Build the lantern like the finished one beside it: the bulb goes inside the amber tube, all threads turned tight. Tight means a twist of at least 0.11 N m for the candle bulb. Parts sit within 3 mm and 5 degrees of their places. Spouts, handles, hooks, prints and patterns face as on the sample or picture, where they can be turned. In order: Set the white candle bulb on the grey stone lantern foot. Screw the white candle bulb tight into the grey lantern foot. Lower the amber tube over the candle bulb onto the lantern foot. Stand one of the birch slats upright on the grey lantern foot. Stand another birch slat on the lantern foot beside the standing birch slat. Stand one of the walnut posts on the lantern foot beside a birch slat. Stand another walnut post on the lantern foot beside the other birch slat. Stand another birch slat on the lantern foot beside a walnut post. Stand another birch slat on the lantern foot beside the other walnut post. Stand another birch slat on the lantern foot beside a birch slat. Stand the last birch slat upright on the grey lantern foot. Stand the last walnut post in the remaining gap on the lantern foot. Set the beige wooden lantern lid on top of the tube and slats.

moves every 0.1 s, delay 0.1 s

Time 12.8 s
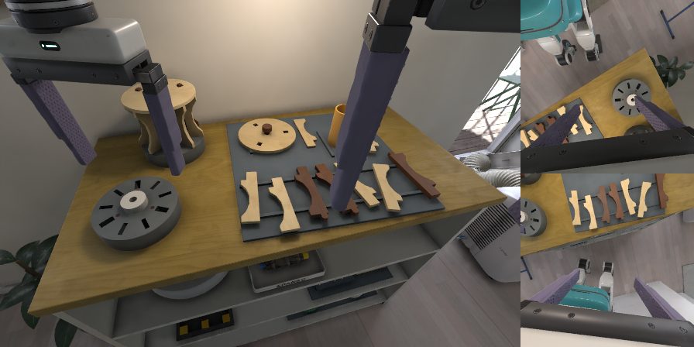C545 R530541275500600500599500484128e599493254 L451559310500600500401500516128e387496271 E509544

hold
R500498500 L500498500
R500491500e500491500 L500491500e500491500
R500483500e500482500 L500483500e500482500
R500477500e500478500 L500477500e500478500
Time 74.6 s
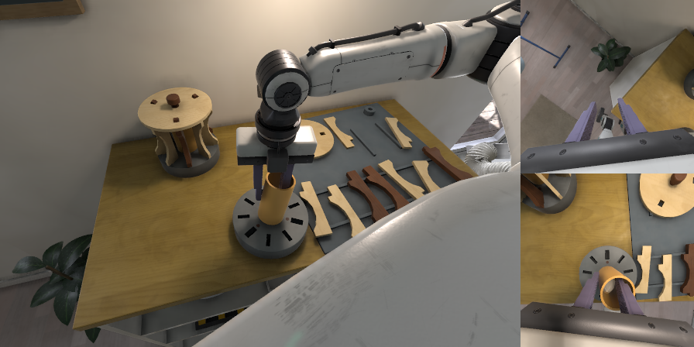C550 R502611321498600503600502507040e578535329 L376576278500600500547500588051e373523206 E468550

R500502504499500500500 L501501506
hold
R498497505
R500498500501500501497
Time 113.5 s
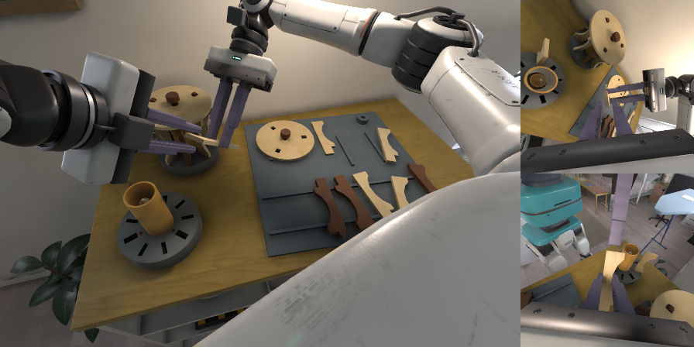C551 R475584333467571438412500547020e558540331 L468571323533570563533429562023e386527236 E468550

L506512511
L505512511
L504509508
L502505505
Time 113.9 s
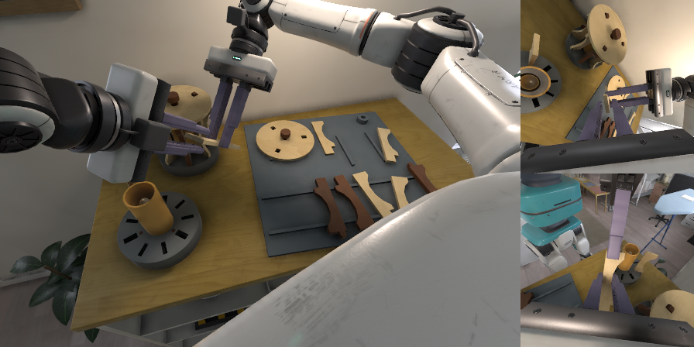C551 R475584333467571438412500547020e558540331 L470576328533571563534429562023e389530240 E468550

hold
L501501500
L500500500500500500477
L500500500
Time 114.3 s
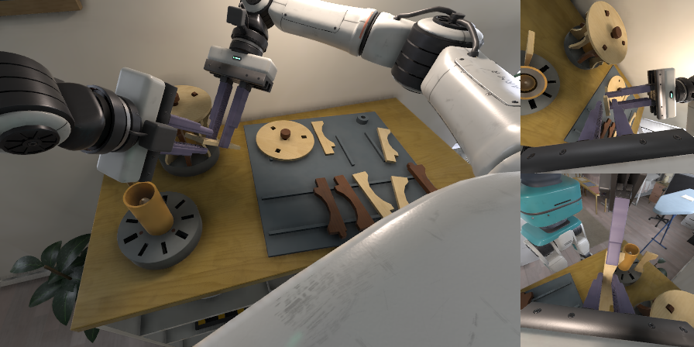C551 R475584333467571438412500547020e558540331 L471577328534570563534429562023e389530240 E468550

hold
hold
hold
hold
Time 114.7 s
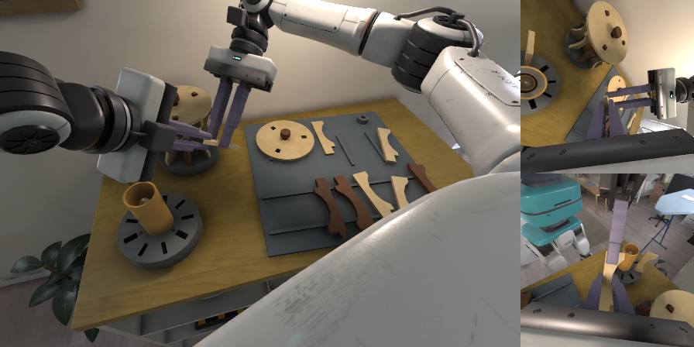C551 R475584333467571438412500547020e558540331 L471577328533570563534429562007e389530240 E468550

R500501499500500500516
hold
R500500500
R500500500
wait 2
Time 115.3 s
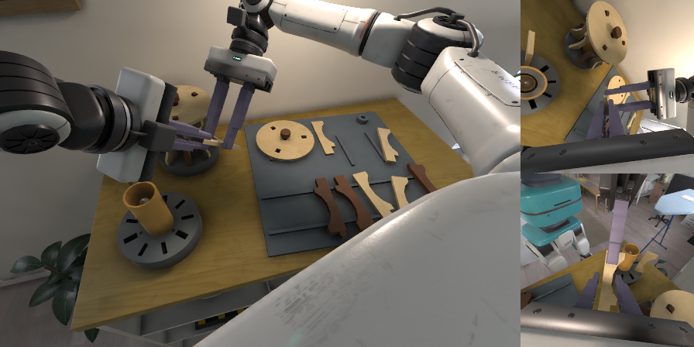C551 R475584333467571438412500547036e558540331 L471577328533570563534429562007e389530240 E468550

R501499501
R503496503
R506494506501499500500 L499500500
R513497507504498500500 L496496499498499500500
R521503504507497500500 L491492497496498501500
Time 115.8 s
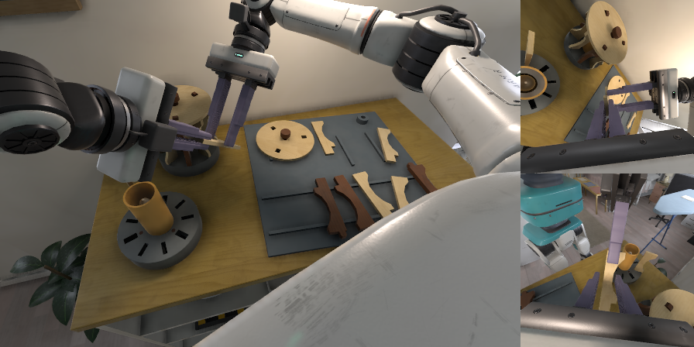C551 R477582335467572438411499546036e560539331 L471577328533571562533429562007e389530240 E468550

R530513499510494500500 L484484495492497502500
R536522494513492500500 L476477492488496502500
R540527492515491499500 L470471490485494503500
R542528491516490499500 L466468488483493504500
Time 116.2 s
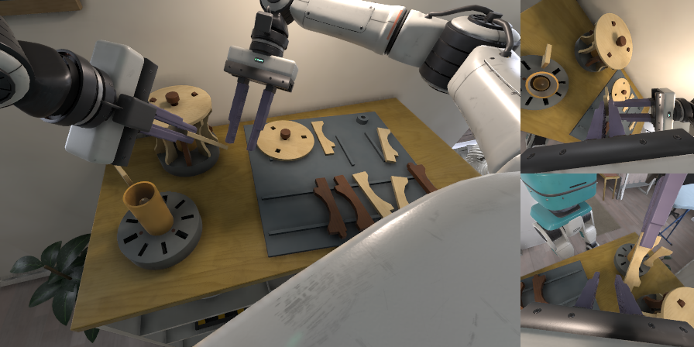C551 R491589334473581449407492537036e575539328 L462568326528580553531440574007e389521238 E468550

R543529491516489498500e539498484 L465468488483493504500e509471499
R543528491515489497500 L465471488483492505500
R542527491515489497500 L464479488484492506500
R542528491515489497500 L465487487484492506500
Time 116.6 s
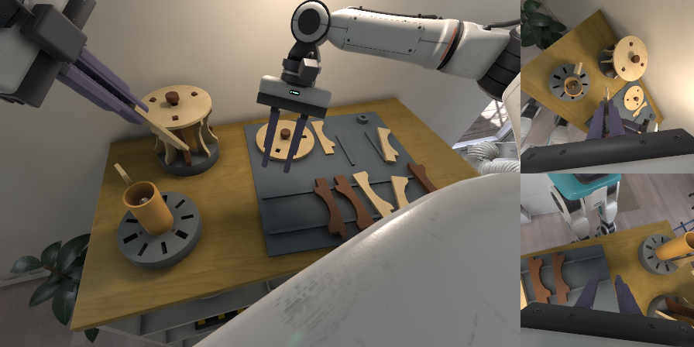C551 R509602330482593467403488519036e592539320 L446555320518593533525463590007e393510239 E468550

R542527492514488496500 L464494487484491506500
R542527492513488495500 L465498488485491507500
R541526492513489495500 L468501490486492507500
R539524492513489495500 L473502491488494506500e511494507
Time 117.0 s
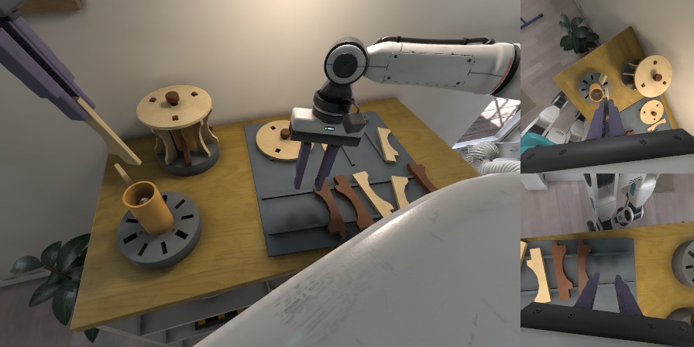C551 R528614326492599486400492499036e605540309 L431552315506599511515488598007e398507242 E468550

R532519493510491495500 L480507493492496504500e505497503
R523514495507494496500 L488513496496497503500
R513508497504496497500 L494523499498498502500
R505503499 L498531500
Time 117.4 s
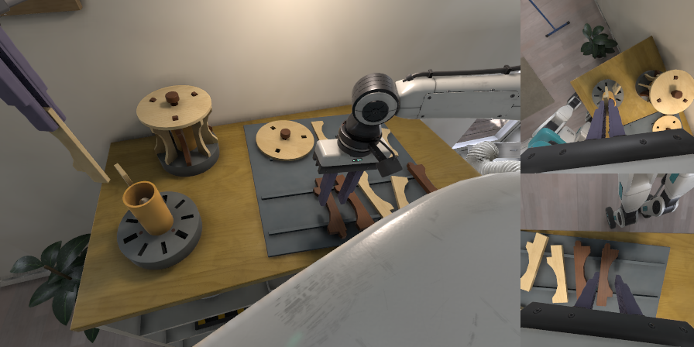C551 R541622323499600499401499486036e611539302 L424557312500600501510499600007e399508243 E468550

L500535500
L500537500
R500500500 L500538500e492516499
L500538500e494513499
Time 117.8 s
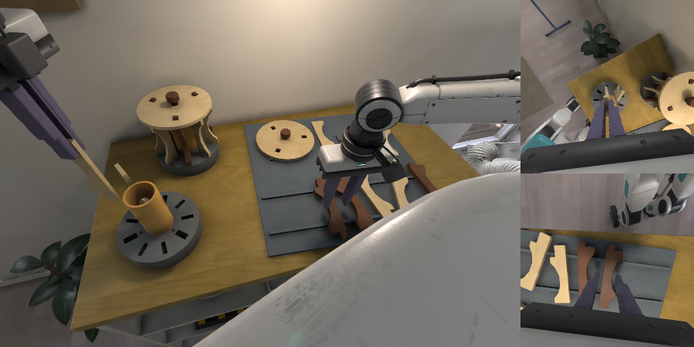C551 R541622323500600500401500486036e611539302 L423573312499600500509500600007e395516243 E468550

L501534500
L500528501
R500500500 L500520500
L500512500
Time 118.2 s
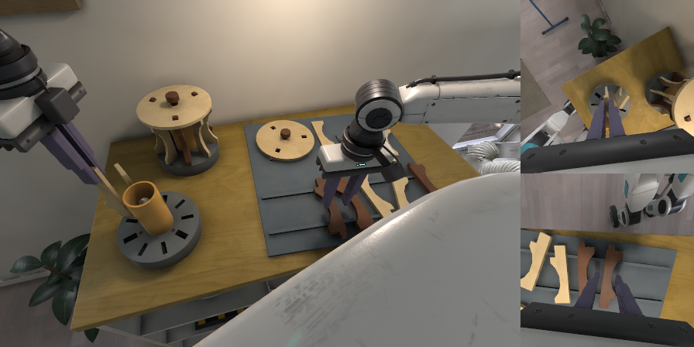C551 R541622323500600500401500486036e611539302 L423587312500600500509500600007e393521243 E468550

L500505500
hold
hold
hold
hold
